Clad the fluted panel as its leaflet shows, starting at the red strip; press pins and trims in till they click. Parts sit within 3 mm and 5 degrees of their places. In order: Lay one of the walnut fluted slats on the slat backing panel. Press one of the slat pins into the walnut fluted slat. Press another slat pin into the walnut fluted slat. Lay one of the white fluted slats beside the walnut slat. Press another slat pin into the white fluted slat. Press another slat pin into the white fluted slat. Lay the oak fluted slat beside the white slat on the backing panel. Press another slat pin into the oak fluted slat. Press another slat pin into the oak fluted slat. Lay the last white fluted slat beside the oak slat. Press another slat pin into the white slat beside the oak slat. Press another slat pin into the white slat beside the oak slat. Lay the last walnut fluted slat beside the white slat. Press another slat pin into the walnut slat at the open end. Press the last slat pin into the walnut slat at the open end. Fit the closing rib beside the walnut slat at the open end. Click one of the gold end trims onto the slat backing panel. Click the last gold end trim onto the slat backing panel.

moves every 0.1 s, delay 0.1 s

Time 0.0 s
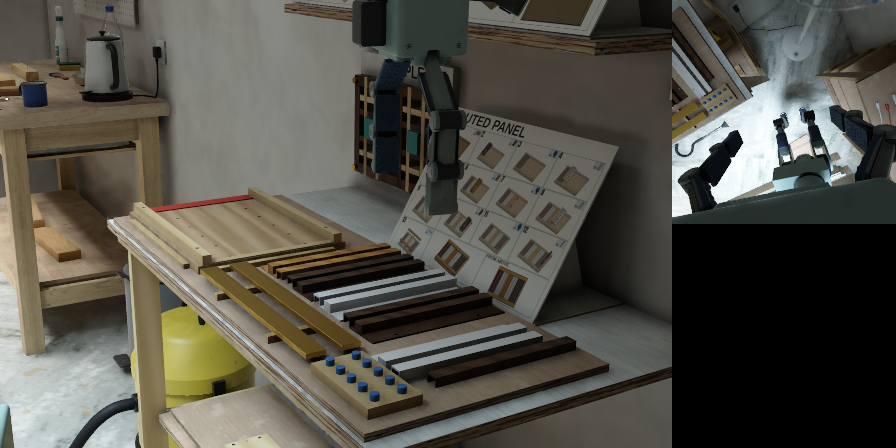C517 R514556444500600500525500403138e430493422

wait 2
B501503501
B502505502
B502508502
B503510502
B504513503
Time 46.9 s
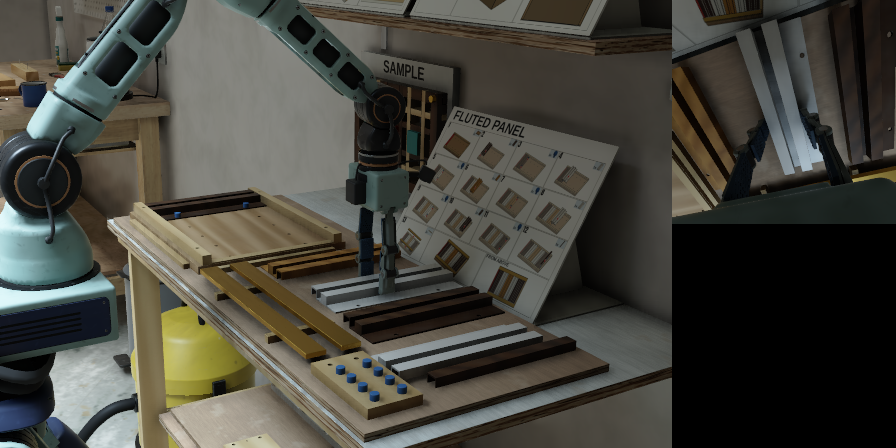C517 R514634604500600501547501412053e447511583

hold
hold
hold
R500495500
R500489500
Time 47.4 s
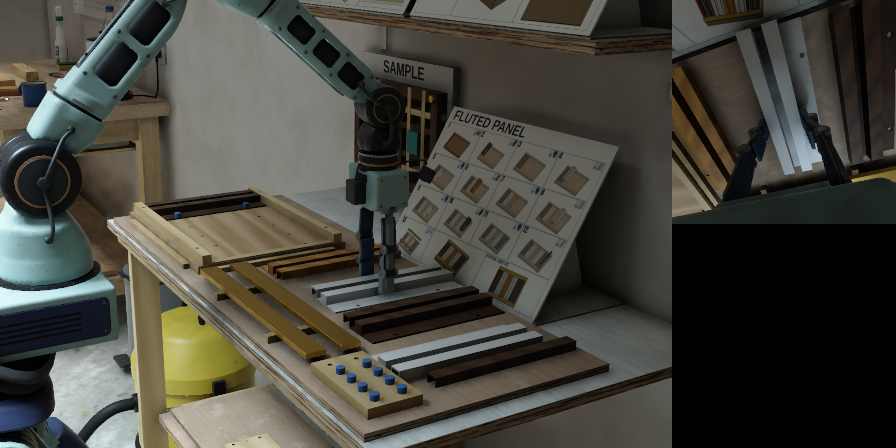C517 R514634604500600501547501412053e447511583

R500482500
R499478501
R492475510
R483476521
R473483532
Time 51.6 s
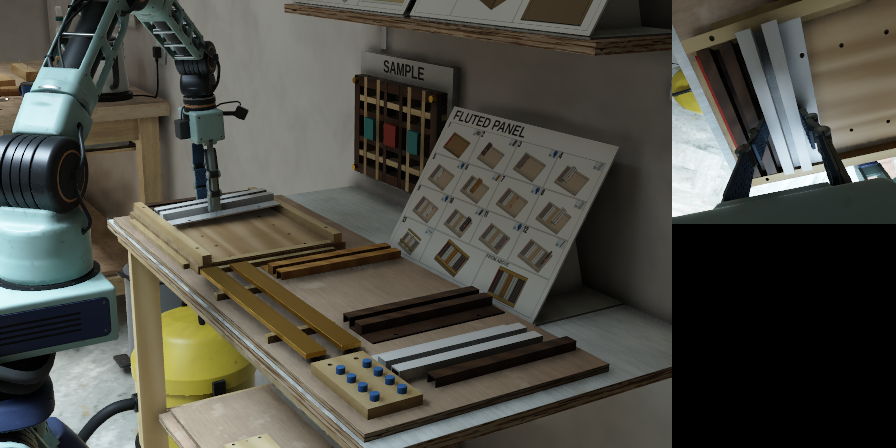C517 R433627700504600502549500413053e411518622

R501507501499500503500
R501505501499500503500
R500503501
R499501501
hold
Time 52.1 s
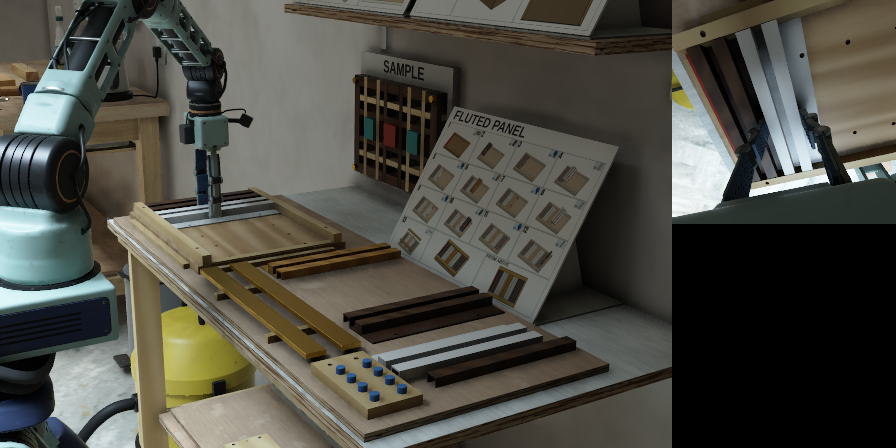C517 R433630700500600500549500413053e413521624

R501501500
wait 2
R500501500
R500502500500500500510
R500502500500500500504
R500500500
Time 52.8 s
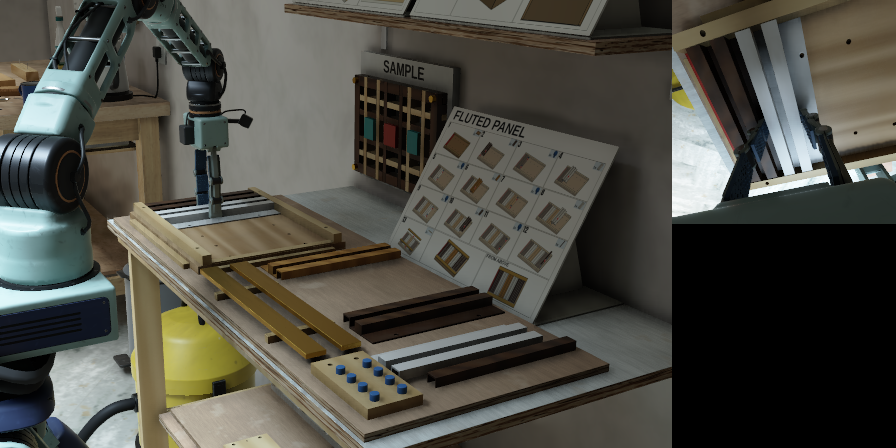C517 R434630700500600500550500413058e413521624

R500496500
R500492501
R500487501
R500484498500500500463
R505484485
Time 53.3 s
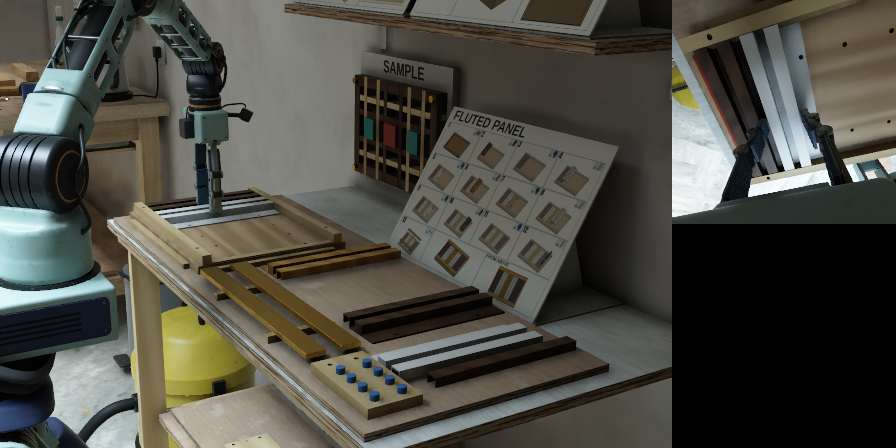C517 R434625700500600500550500413051e413519623

R511487471499499500500
R516491459500497500500
R517496451500493500500
R519498447499490500500
R520499447499487500500
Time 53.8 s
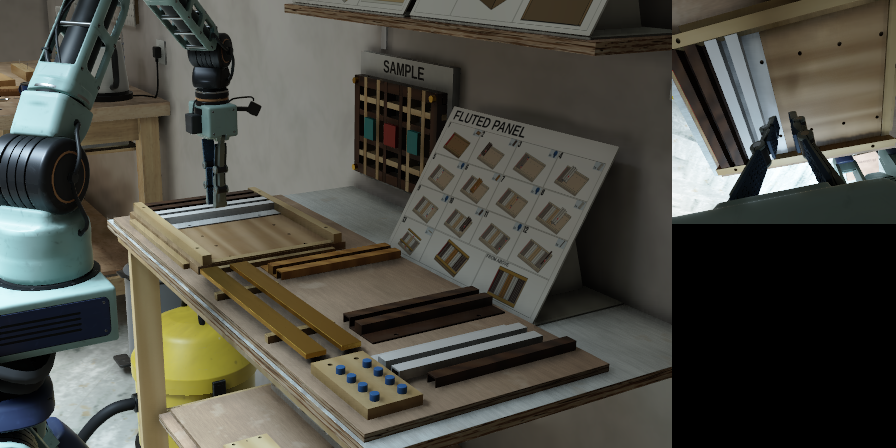C517 R441621678500600501558500418020e414506607

R520500448499486500500
R519500448499485500500
R519500449499485500500
R520500448499485500500
R520500447499485500500
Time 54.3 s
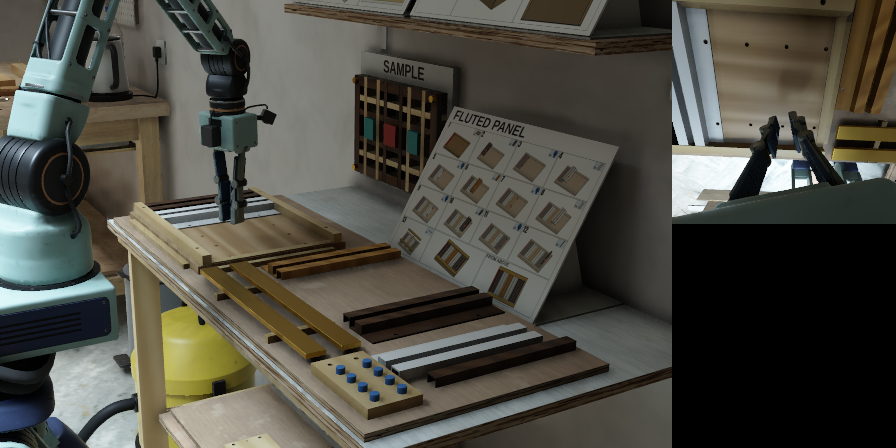C517 R451621652500600501576500435020e416499593

R519500448499486500500
R519500447499486500500
R519500448499485500500
R519500448499485500500
R519500448499485500500
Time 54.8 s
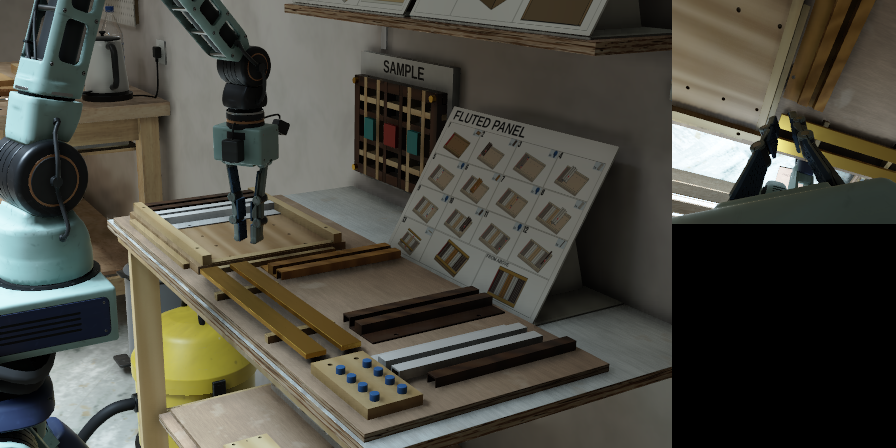C517 R462621621500600501592500461020e414493576

R519500447499485500500
R519499448499485500500
R520500448499485500500
R520500449499485500500
R519500447499485500500
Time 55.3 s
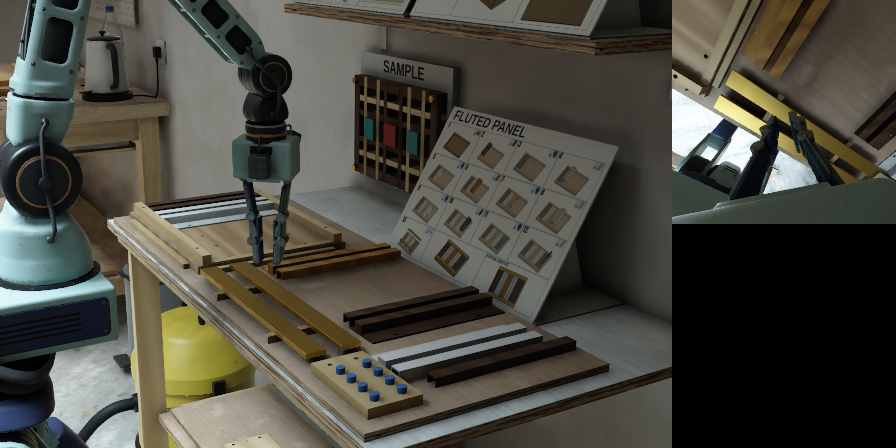C517 R472621593500600501599500488020e413492567

R519500447499485500500
R519500447499485499500
R520500448499485499500
R519500448499485500500
R519500449499485500500
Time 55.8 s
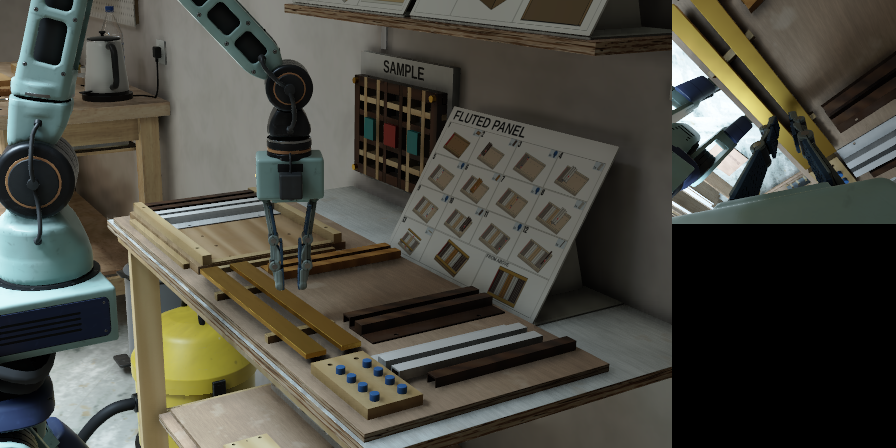C517 R482621564500600501599500516020e417493562

R519500448499485500500
R520500447499485499500
R520501447500485499500
R519503448500486500500
R518507451499489500500
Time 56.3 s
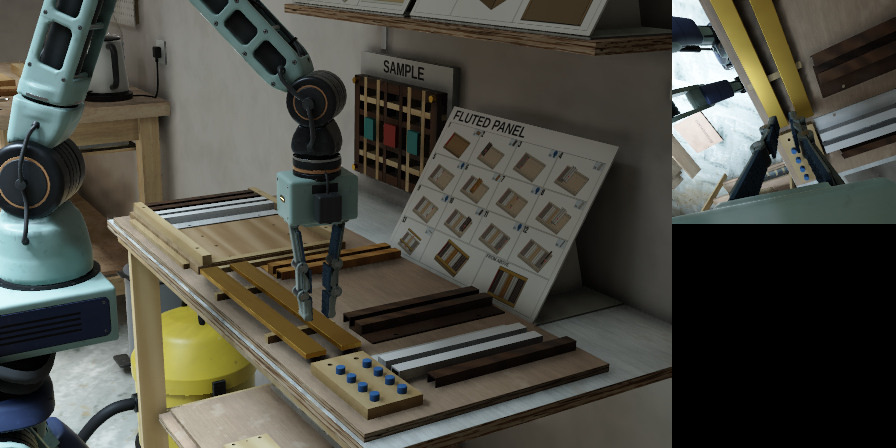C517 R492622536500600501591500542020e428496554

R517512457499492499500e524512488
R512517468499495499500
R508520479499497499500
R504517489
R501511496
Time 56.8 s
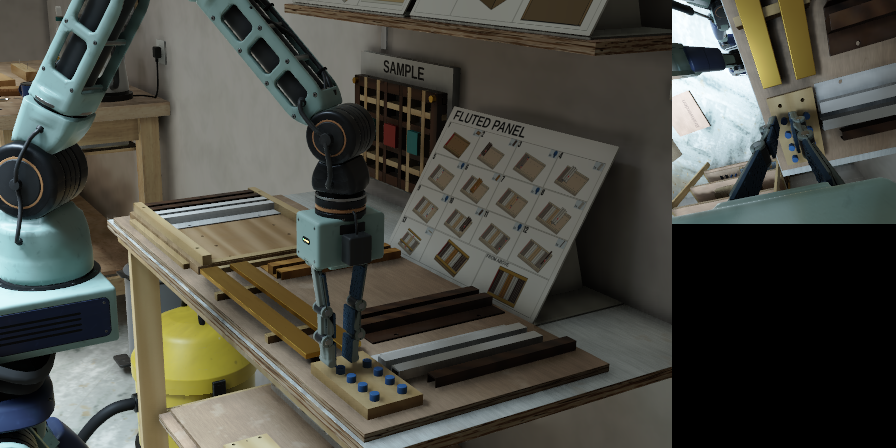C517 R498630520500600501587500550020e439502548

R500505500
hold
hold
R500500500500500500480
hold
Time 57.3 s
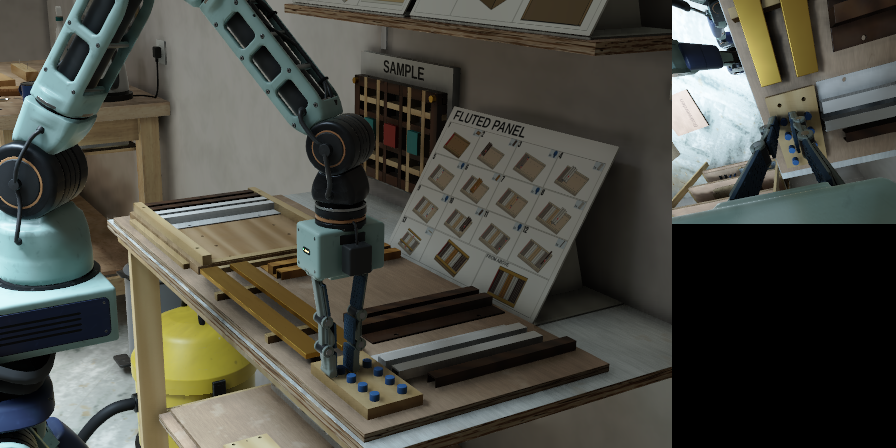C517 R498631520500600500587500550018e439503548

hold
hold
hold
hold
hold
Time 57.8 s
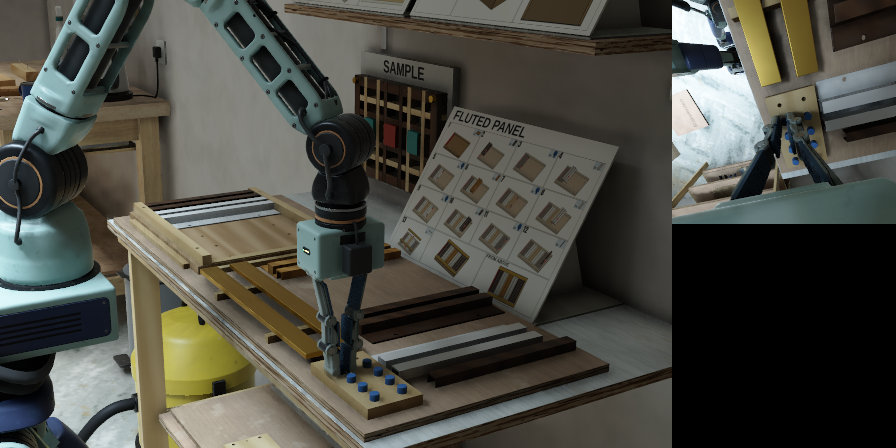C517 R498632520500600500587500550010e439503548

hold
R500496500
R500492500
R500487500
R499485502
R495483512
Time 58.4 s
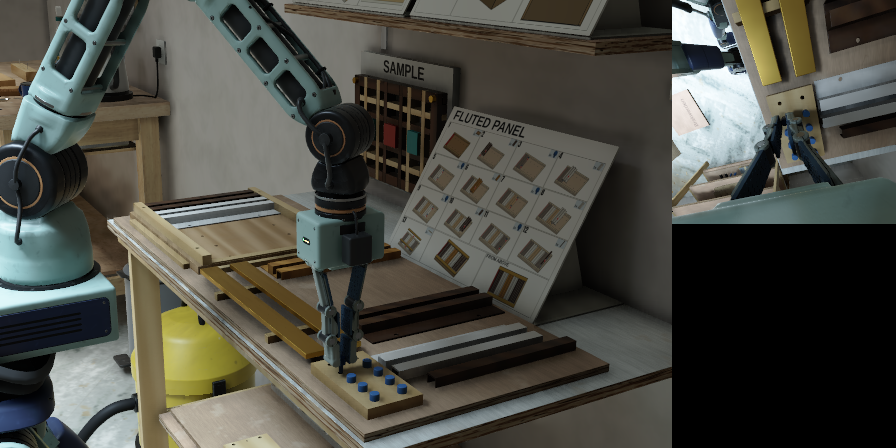C517 R498627520501600500587499550010e437502549

R489482525
R483486539
R478493548
R477498551
R477500552
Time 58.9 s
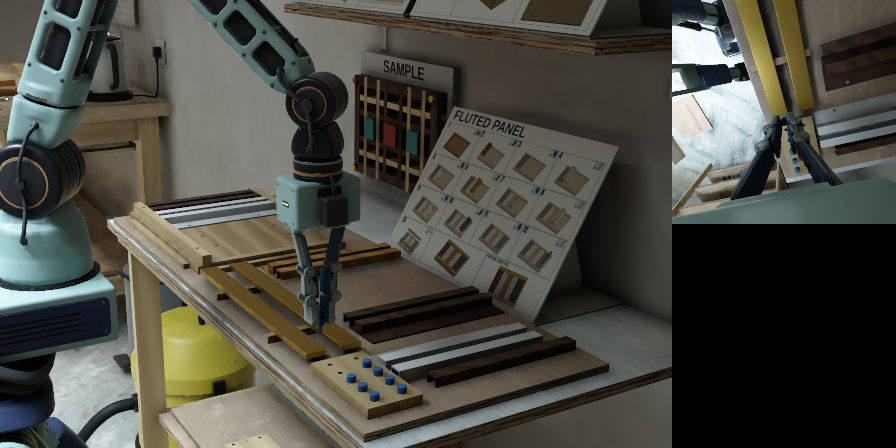C517 R489621541501600500587499550010e423495557

R476500552
R476500552
R476500552
R477500552
R477500552
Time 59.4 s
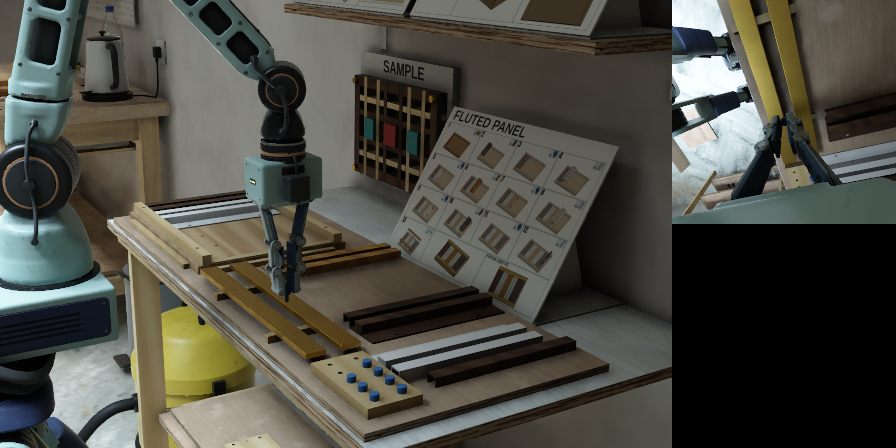C517 R477621566501600499587500550010e413492561

R477500552
R477500552
R477500552
R477500552
R477500552
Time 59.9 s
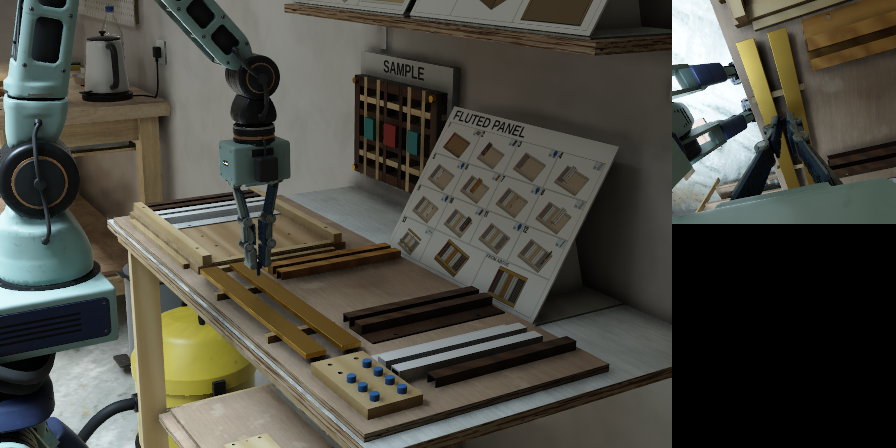C517 R464621597501600499587500550010e408491566

R477500552
R477500552
R477500552
R477501551
R477501552
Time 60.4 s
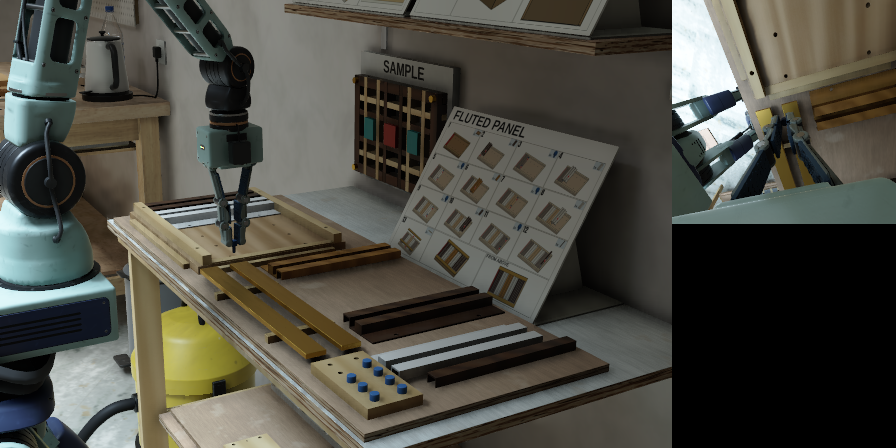C517 R451621625501600500587500550010e411493574

R476500553
R476500553
R477500551
R477500552
R476500552
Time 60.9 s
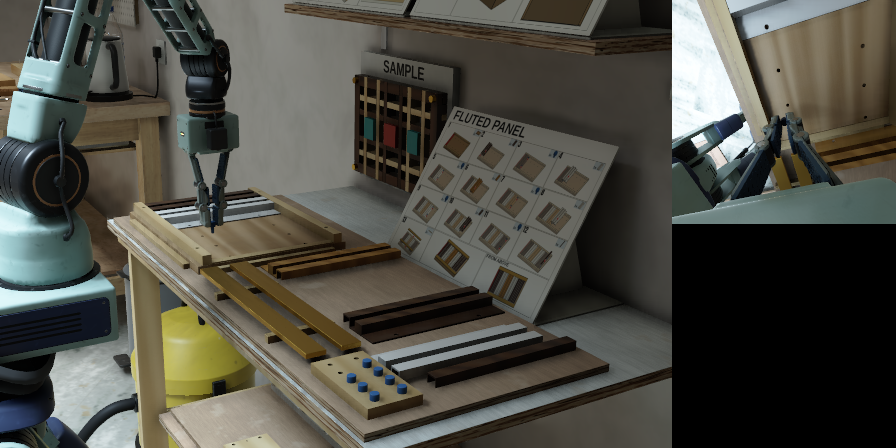C517 R439621653500600500587500550010e416498588

R476501552
R477503551
R480506545
R483508537
R490509524
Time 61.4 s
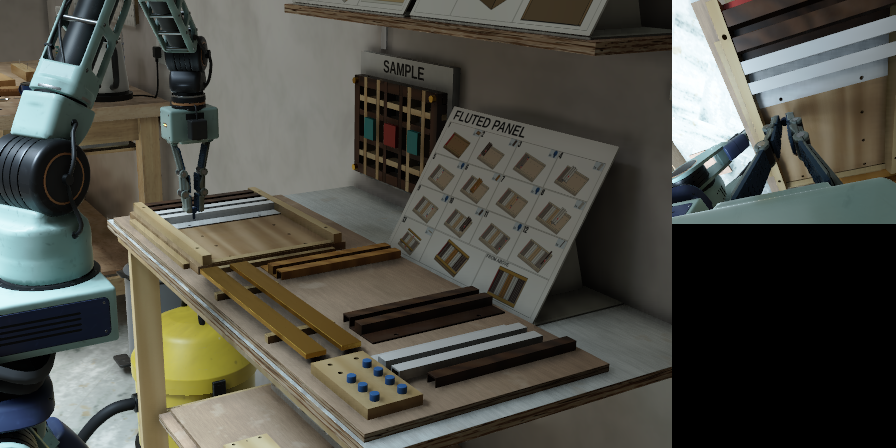C517 R428623677500600500587500550010e417505603

R495509512
R499506504
R500503501
hold
hold
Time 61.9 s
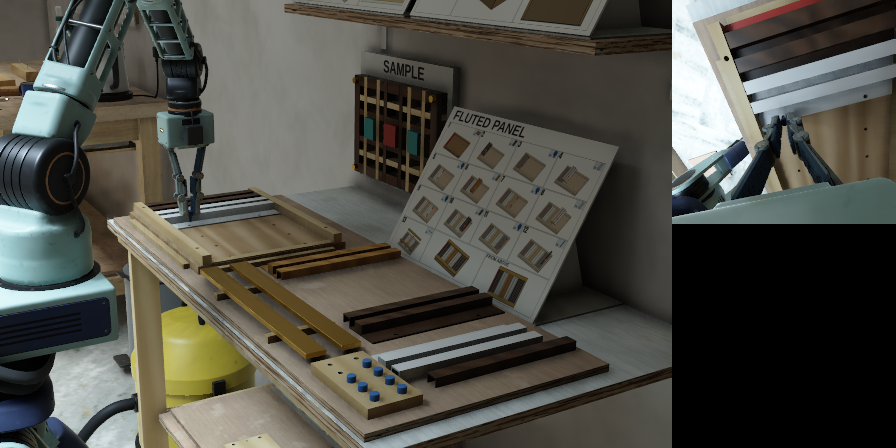C517 R426626682500600501587500550010e418509609

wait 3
R499502499500501499500
R499503499
R499504499
R500504500
R500505500
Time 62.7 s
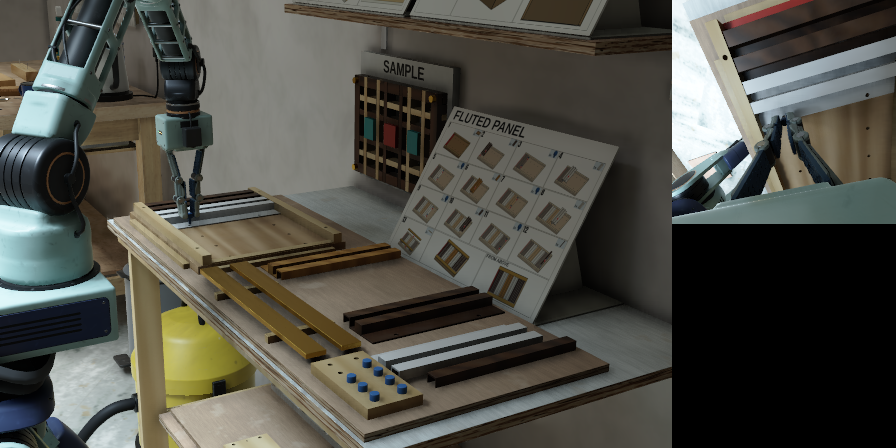C517 R426627682501600501587499549010e417509609

R500506500
hold
R500503500
hold
hold
R500507500
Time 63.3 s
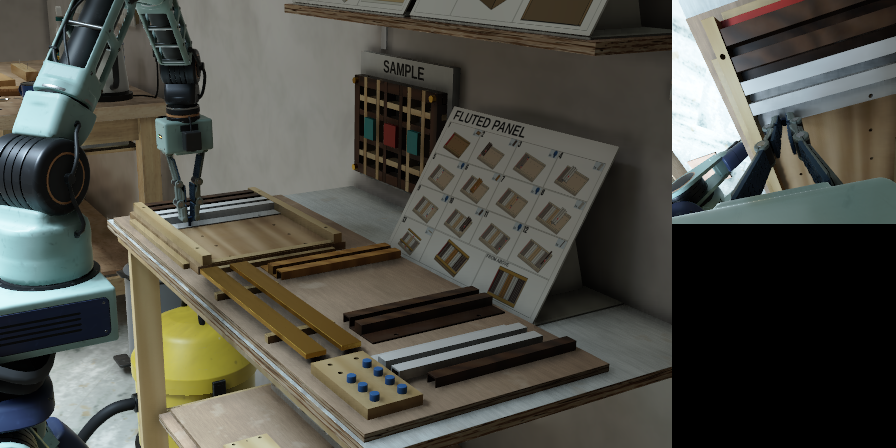C517 R426629682501600501587499549010e417509610

R500511500
R500513500
R500514500
hold
R500509499
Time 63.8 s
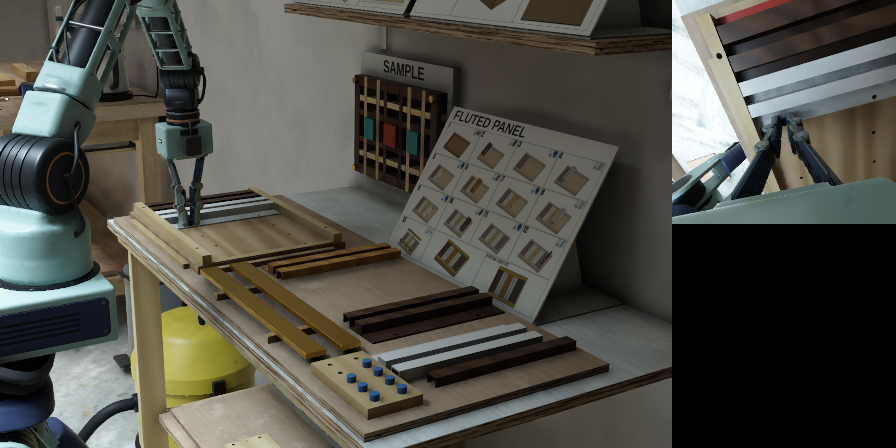C517 R426631682501600501587498549010e418510611

R500504499
R500499499
R500497499
hold
hold
hold
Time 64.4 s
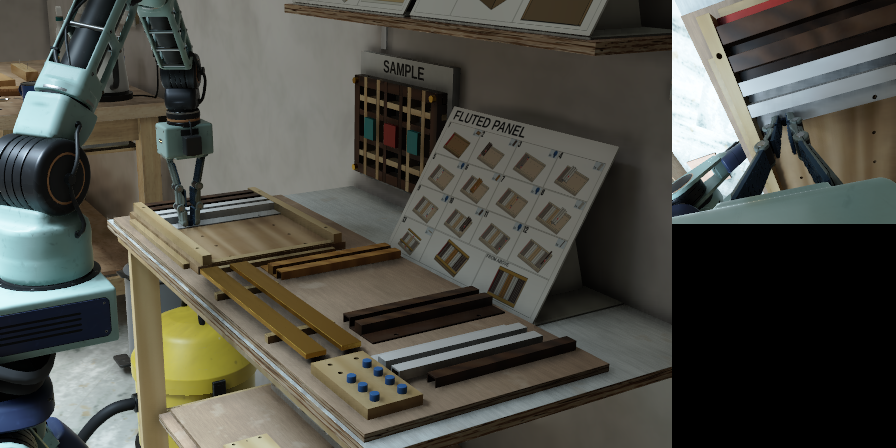C517 R426631682501600501587499549010e418510610

R500497500500500500510
hold
hold
hold
R500497500
R500489499
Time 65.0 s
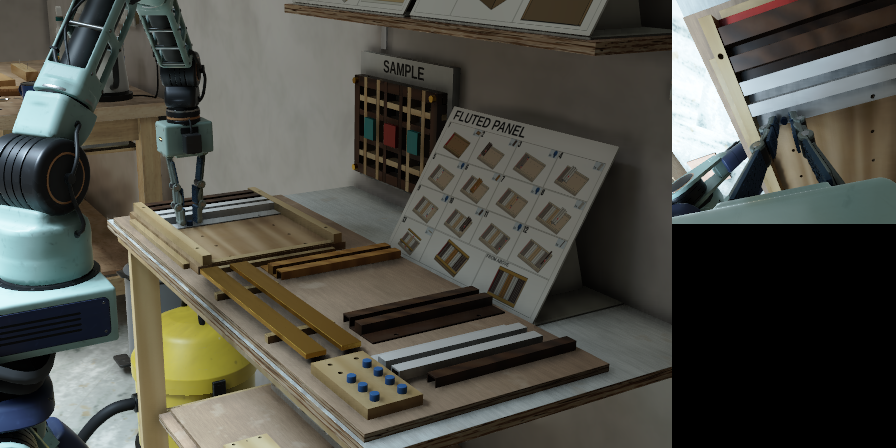C517 R426630682501600501587499549021e418509610

R505482490
R513479476
R520483463
R524490455
R525497451
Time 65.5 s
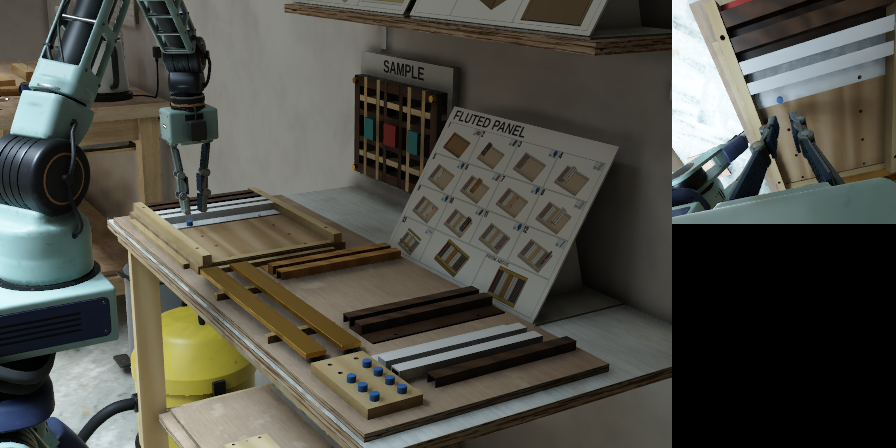C517 R432621670501600501587498549021e417501596

R525500451
R526500451
R525500453
R525500452
R525500452
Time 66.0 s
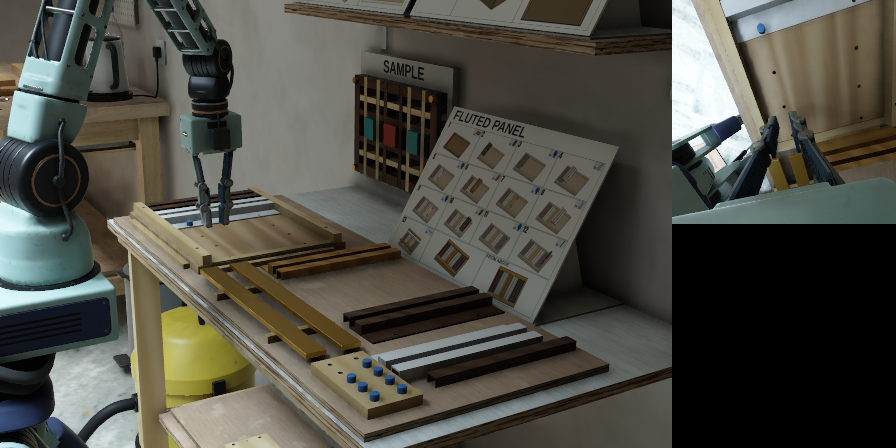C517 R446621644501600501587498549021e415495580

R525500453
R525500453
R525500451
R525500452499500500500
R525500453
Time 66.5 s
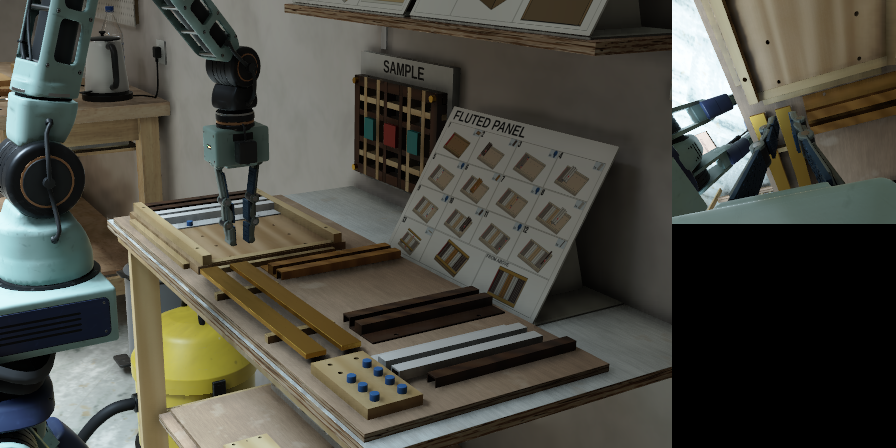C517 R459621617501600501587499549021e412492570

R526500452
R525500452499500500500
R526500451
R526500452
R526500452
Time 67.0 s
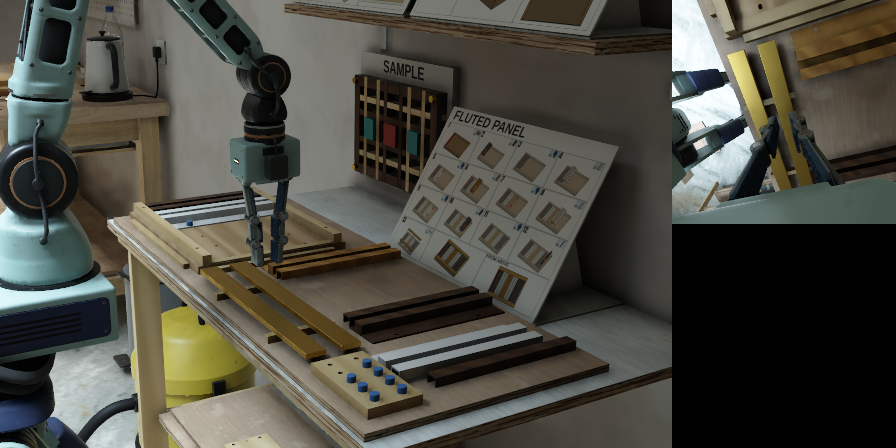C517 R471621594500600501587499549021e412492566

R525500452
R525500452
R525500452
R525500452499500500500
R525500452
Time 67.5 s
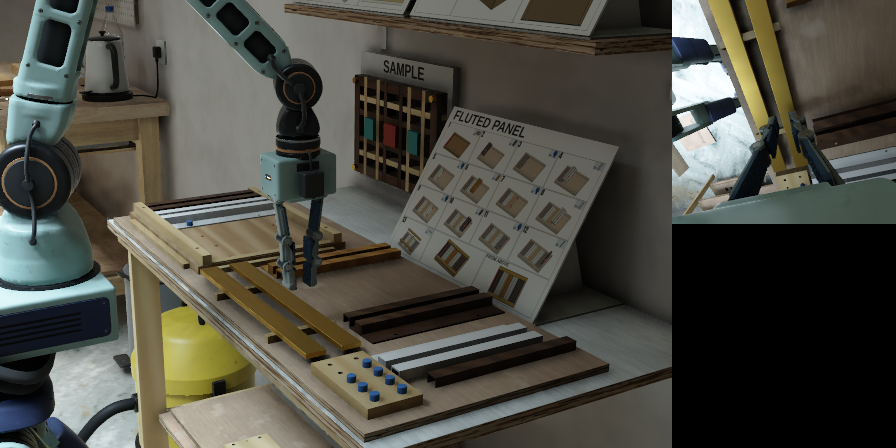C517 R486621565500600501587499549021e421494560

R526500451
R525501452
R525502452
R524505455e524511489
R523510457
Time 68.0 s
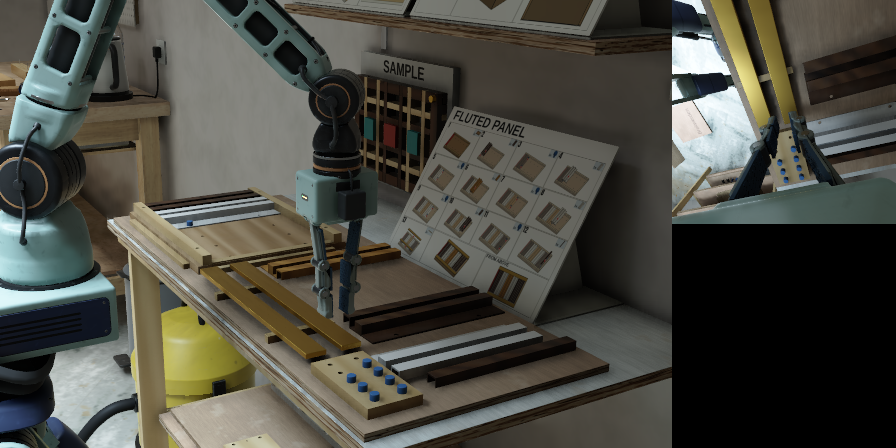C517 R500621539500600501587500549021e433499553

R518516466
R512520476
R507519487
R504514495
R501508499
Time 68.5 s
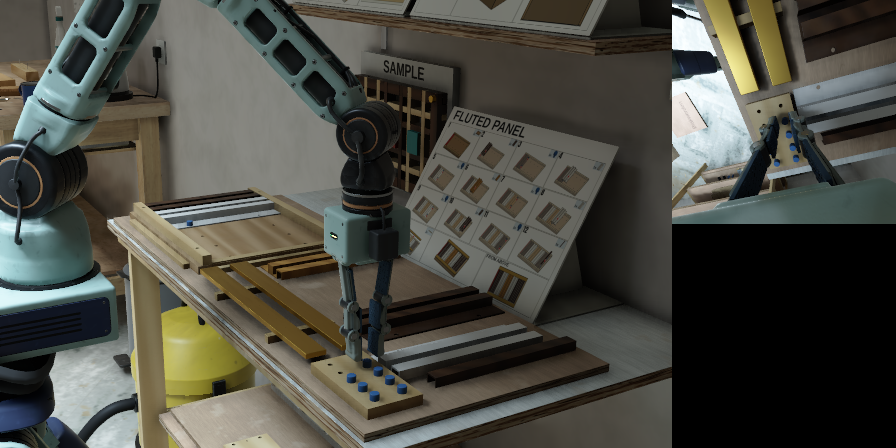C517 R507630525500600501587500549021e443505548

hold
hold
R500500500
R500500500500500500479
hold
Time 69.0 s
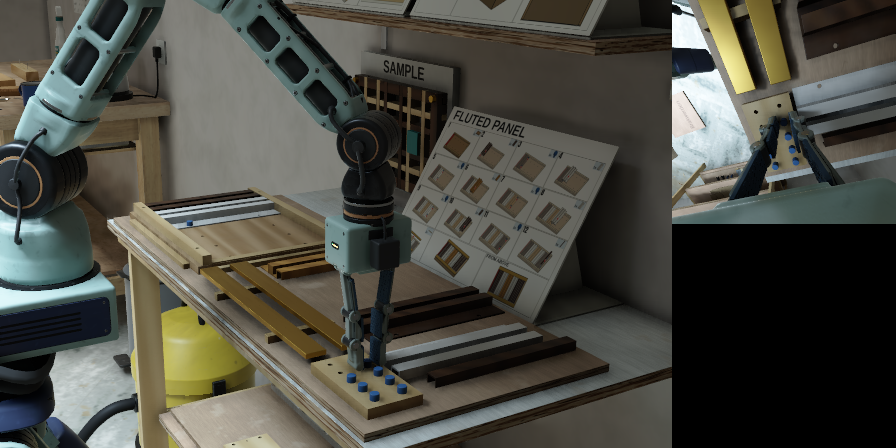C517 R507631525500600500587500549021e444505548

hold
hold
hold
hold
hold
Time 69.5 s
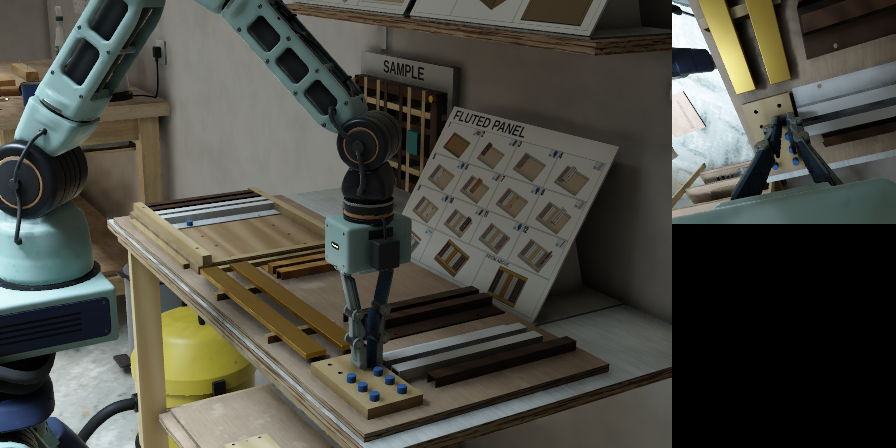C517 R507631525500600500587500549011e444505548

hold
R500496500
R500492500
R500488500
R499485502
R496482512
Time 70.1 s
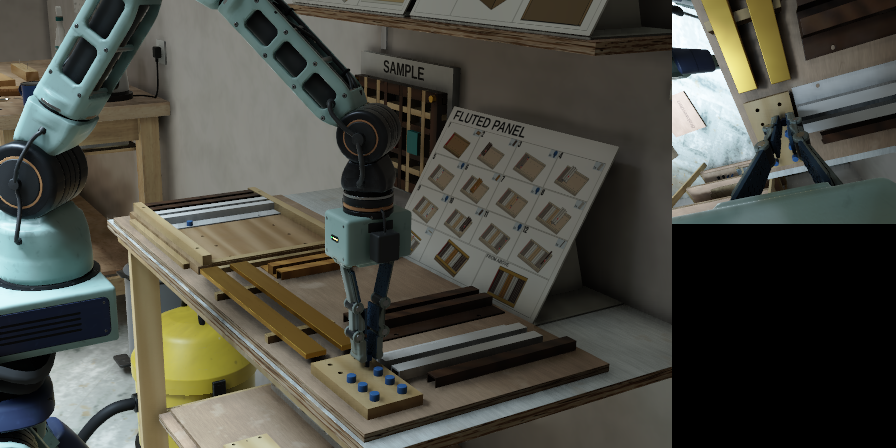C517 R507628525500600500587499549010e441503549

R493481524
R490487539
R487494548
R485498552
R485499553
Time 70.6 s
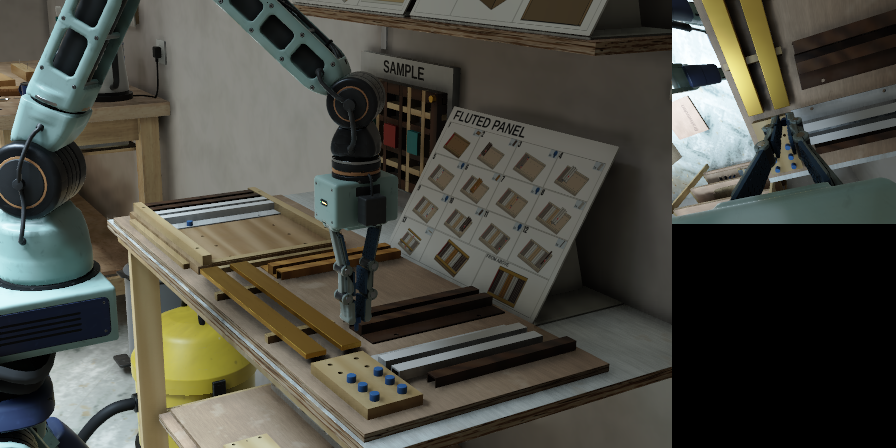C517 R503621540501600500587499549010e433499555

R486500553
R486500553
R485500553
R485500552
R486500553
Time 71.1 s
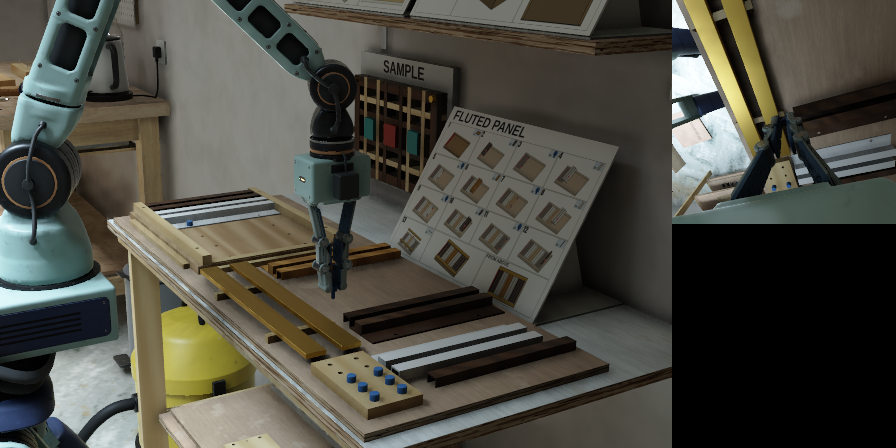C517 R494621572500600500587500549010e426496564

R486500553
R485501553
R485500553
R486500553
R486500552
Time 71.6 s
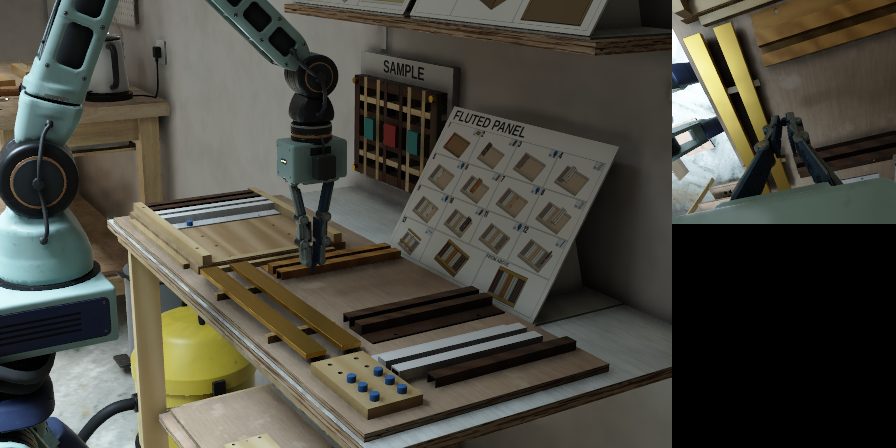C517 R486621601500600500587500549010e425496572

R485500553
R485500552
R486500552
R486500553
R485500553e502509526
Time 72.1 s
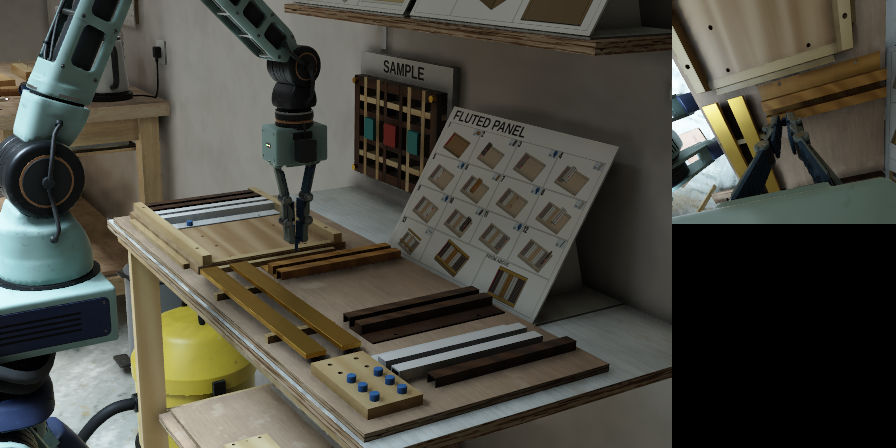C517 R480621626500600500587500549010e426498581

R485500553500500500500
R485500553
R486501552
R486501552
R485500554
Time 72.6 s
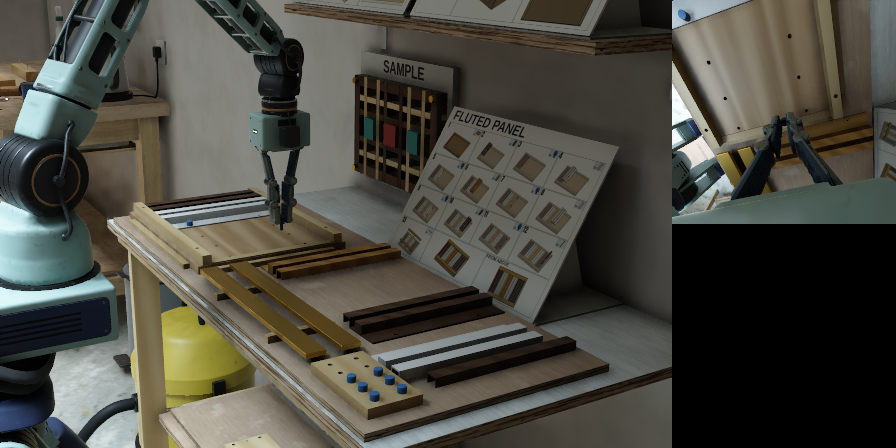C517 R471621658500600499587501549010e428506598

R485500553
R485500553
R485501552
R486503550
R488506545
